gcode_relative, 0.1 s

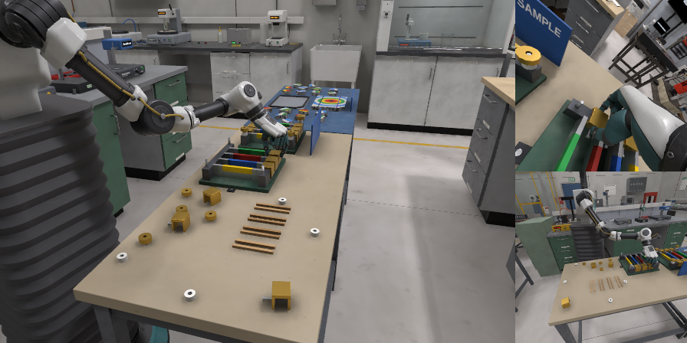R 526 -495 912, 0 1 -100, 26 -96 -1, 18, tips 15 23 124, 15 68 125, 7 45 63, -10 43 56, -22 41 51. Base. Camera -467 -1042 1381, 77 48 -43, 52 -85 -1

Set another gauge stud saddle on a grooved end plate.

G91 G1 X-0.1 Y-0.1 Z-1.5 A0.1 B0.1 C0.0 S3.3
